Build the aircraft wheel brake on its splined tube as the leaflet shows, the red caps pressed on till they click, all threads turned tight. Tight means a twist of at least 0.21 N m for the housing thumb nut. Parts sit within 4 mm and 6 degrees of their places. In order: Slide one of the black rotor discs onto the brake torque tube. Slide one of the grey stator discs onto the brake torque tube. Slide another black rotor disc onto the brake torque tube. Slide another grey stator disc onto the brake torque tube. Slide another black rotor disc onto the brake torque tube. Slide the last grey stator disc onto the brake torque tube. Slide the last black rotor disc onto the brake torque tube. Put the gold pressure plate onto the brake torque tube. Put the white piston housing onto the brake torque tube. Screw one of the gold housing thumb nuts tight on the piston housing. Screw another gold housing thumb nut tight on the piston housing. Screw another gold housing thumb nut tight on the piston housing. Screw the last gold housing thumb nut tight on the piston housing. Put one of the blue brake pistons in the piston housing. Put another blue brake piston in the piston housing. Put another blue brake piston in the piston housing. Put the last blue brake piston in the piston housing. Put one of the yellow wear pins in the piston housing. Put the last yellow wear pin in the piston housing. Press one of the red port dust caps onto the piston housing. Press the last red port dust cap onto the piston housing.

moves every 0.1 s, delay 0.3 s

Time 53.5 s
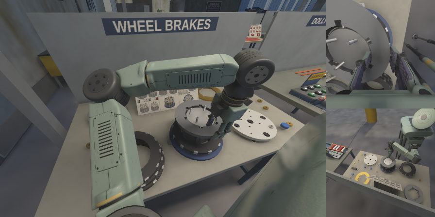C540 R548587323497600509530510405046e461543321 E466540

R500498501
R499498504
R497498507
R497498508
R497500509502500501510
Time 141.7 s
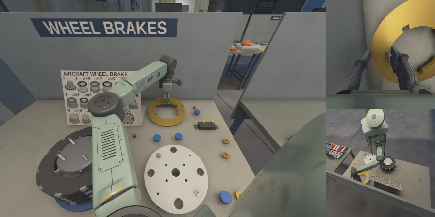C540 R505609408499598522502522402051e451563323 E466540

R501471479516501500500
R501473477516501501500
R501475475516500501500
R500478475516500501500
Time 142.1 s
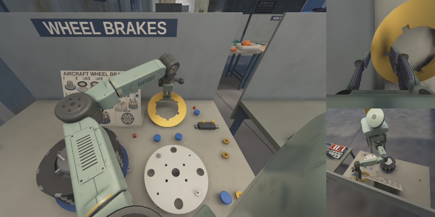C540 R505596401499587549503549413051e437558314 E466540

R500479474516500500500
R500480475516500500500
R499473480512500501500
R494459488505500501500
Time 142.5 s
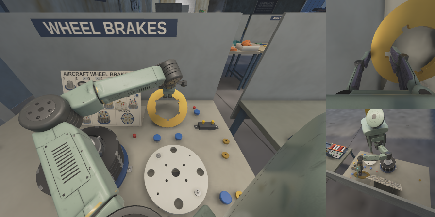C540 R505586391498571571502571429051e428554304 E466540

R489448494
R486446497e497489490
R476455497e491508493
R463474495e481520486
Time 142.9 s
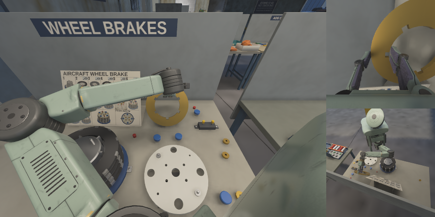C540 R504575382498557582501582443051e423549296 E466540

R451488495
R447495493500499500500
R447497492e476513462
R448498492e480511462
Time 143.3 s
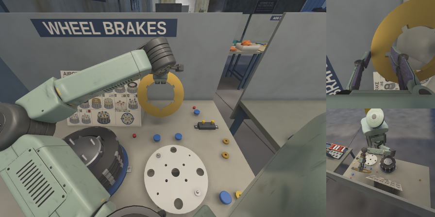C540 R494558381498557582501582443051e418551291 E466540

R449498493499499499500e483515466
R448498493499498499500
R448499492
R448498491
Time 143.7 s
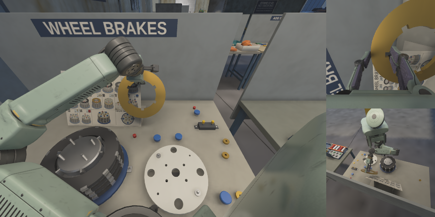C540 R471557378498556583501583444051e408559275 E466540

R448498491499499500500
R447498492
R449498493
R449498492499498500500
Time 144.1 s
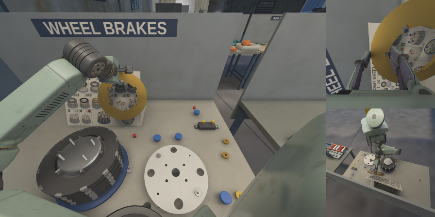C540 R448558375497557582502582443051e402567261 E466540

R449498491
R452498492
R458498493
R470498495
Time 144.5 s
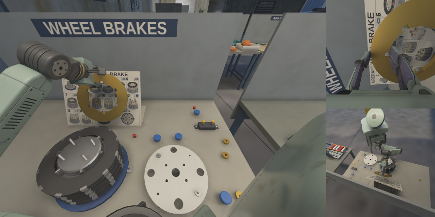C540 R425558372496557582502582443051e400573251 E466540

R483497496
hold
hold
hold
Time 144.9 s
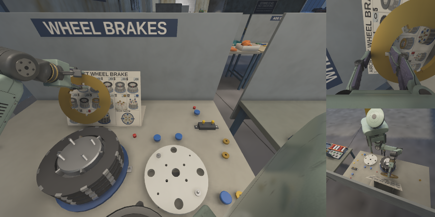C540 R407559370496557582503582443051e400577247 E466540

R501497499
hold
hold
R501496498
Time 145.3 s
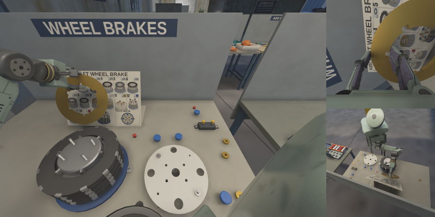C540 R405559370496557582503582443051e400577246 E466540

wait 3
B500501500
B500504500
B500508500
B501511500
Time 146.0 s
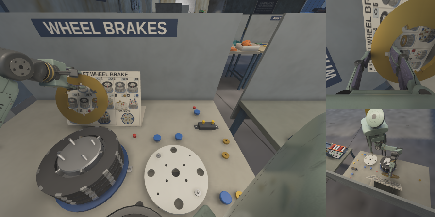C540 R405558369496557582503582443051e400577246 E466540

B501515500
B501519500
B501523500
B502526500
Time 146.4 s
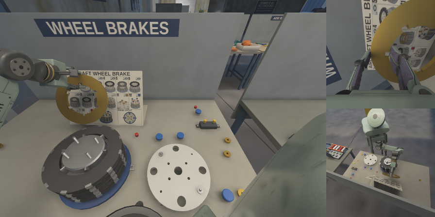C540 R405558369496557582503582443051e400577247 E466540

B502529500
B502532500
B501535501
B502537501
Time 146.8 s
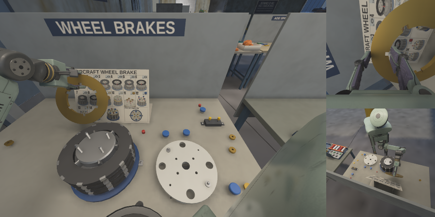C540 R405558369496557582503582443051e401577247 E466540

B502539500
B502540500
B502542500
B502543500
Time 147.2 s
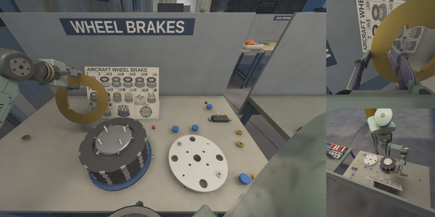C540 R405558369496557582503582443051e401577248 E466540

B502544500
B503544500
B503545501
B502545501
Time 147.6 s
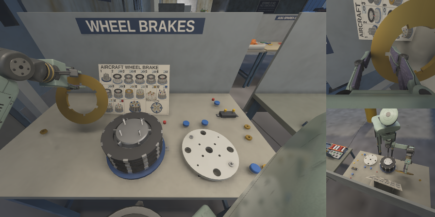C540 R405558369496557582503582443051e402577248 E466540

B502544500
B502541500
B502541500
B502539500
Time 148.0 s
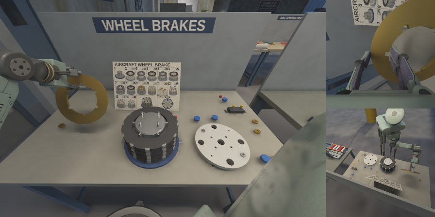C540 R405559369496557582503582443051e402577248 E466540

B502536500
B502534500
B502532500
B502528500
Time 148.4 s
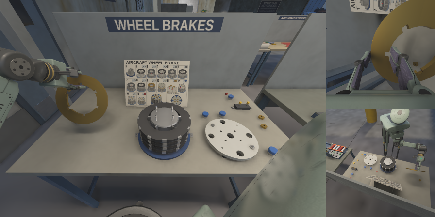C540 R405558369496557582503582443051e402577248 E466540

B501525501
B501522500
B501519500
B501515500
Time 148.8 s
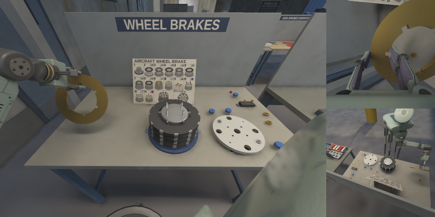C540 R405558369496557582503582443051e401577247 E466540

B501511500
B500507500
hold
hold
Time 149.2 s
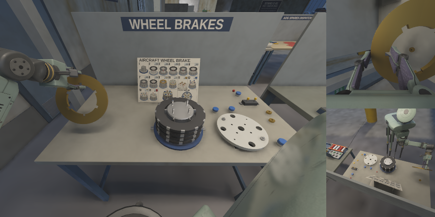C540 R405558369496557582503582443051e400577247 E466540

hold
hold
hold
hold
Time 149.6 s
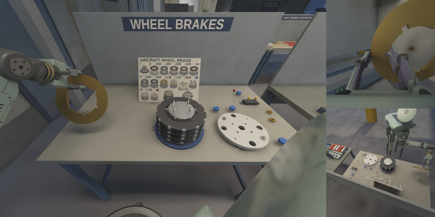C540 R405558369496557582503582443051e399577246 E466540

R508496498499503500500
R516494497499507500500
R527492496499511500500
R535490496499514500500
R540490496500516500500
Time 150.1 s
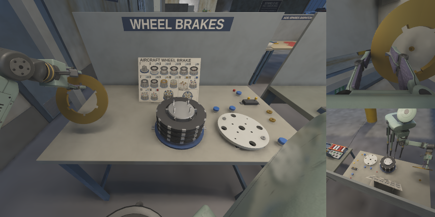C540 R407558369497557582502582443051e400577246 E466540

R543489495500518500500
R543490495499518500500
R543489494499518500500
R544489494499518500500
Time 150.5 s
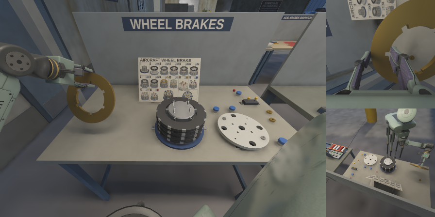C540 R421555368514557581490582444051e400578249 E466540

R543489495500518500500
R542489495500518501500
R542489495499518501500
R542489494499518500500
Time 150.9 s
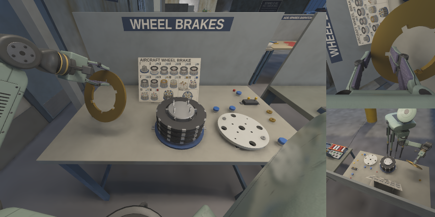C540 R440552366536557574476582448051e400578256 E466540

R543490494500518500500
R542490495500517500500
R543489495500518501500
R542489494499518501500
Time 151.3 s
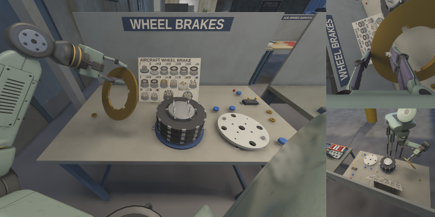C540 R458548364555557561462582457051e402577266 E466540

R541489494499518501500
R541490494500517501500
R542490495500517500500
R543489494500518500500
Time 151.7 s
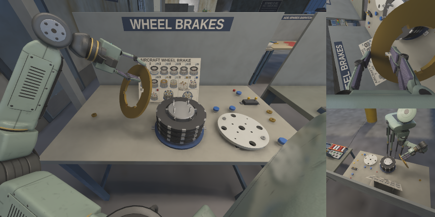C540 R477545362569557544452582469051e407575279 E466540

R541489494500518501500
R540490494500518501500
R538492495500517501500
R530498496500513501500
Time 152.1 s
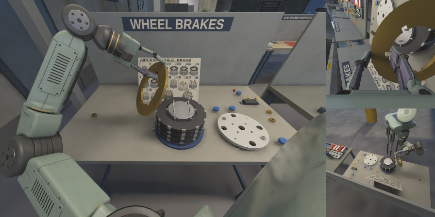C540 R496541360579557524446582483051e414572293 E466540

R522504496500510501500
R512511498500505501500
R505514499
R500508499
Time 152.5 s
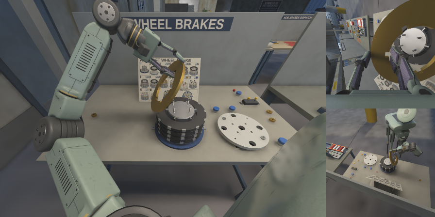C540 R512540358582557503443582498051e425570305 E466540

R499500499500500501500
hold
hold
R499498499501500502500
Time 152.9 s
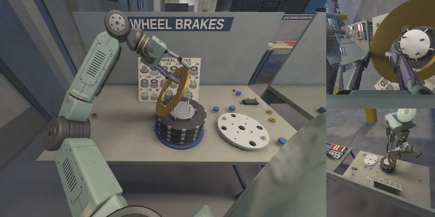C540 R516545358582557499443582500051e426574307 E466540

hold
hold
R501501501500500502500
R503505502499500503500
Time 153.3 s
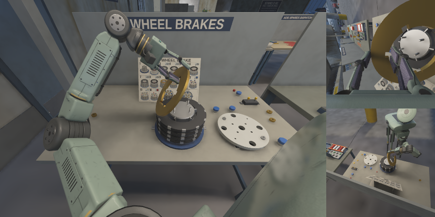C540 R516545358582557499443582501051e426573307 E466540

R505506502499501504500
R506506502500501505500
R508507501500500507500
R511510500500499510500
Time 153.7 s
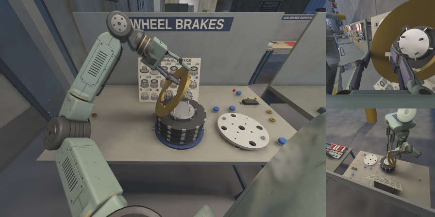C540 R517547358581559499441581501051e426573307 E466540

R515511499500500512500
R517512499500500514500
R519515499500500516500
R521518499501500518500
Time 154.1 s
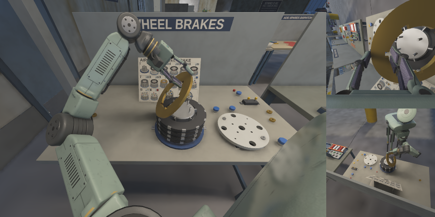C540 R521552359575566499434575500051e429570309 E466540

R521520499501500519500
R520522500500500519500
R517522500500500518500
R515523499501500518500
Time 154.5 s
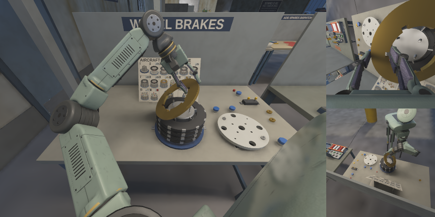C540 R529559359559581499419559500051e435561313 E466540

R513522499501500516500
R510520500500500515500
R507516500500500512500
R506514499500500510500
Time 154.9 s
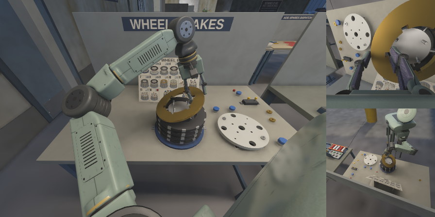C540 R537570359535594499406535500051e446553318 E466540

R504511499501500509500
R503510500501500508500
R503508500500500507500
R502507500500500506500
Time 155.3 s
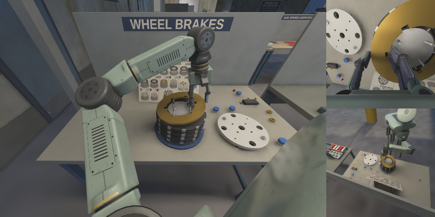C540 R541579359517599499401517500051e455549321 E466540

R502505499500500505500
R501504499500501504500
R500502500
R500500500501500501500
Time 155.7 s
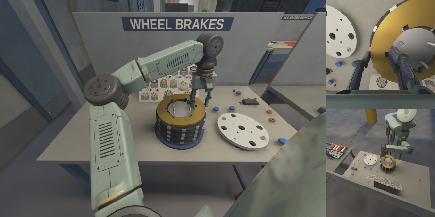C540 R543584359507600499400507500051e460548322 E466540

hold
hold
R500498500500500501500
hold
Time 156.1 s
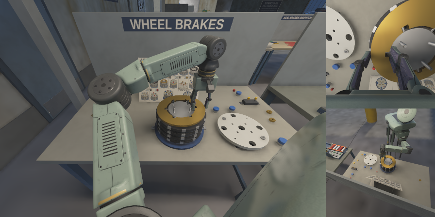C540 R543585359503600498400503501051e462548323 E466540

hold
hold
R500500500500500500510
R500501500501500500508
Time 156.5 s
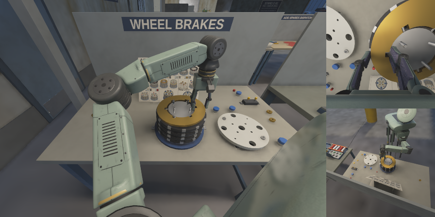C540 R543585359503600498400503500051e462547323 E466540

R501502500
hold
hold
R500500500
hold
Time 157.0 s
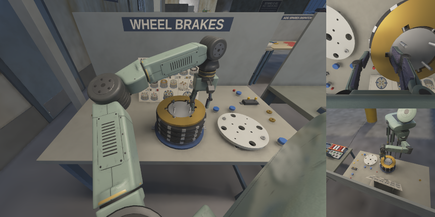C540 R543586359503600499400503500059e462548323 E466540

R501500500
R501497500
R502489500
R504481500500499500540
R508475499500497500540
R515479498500491500540
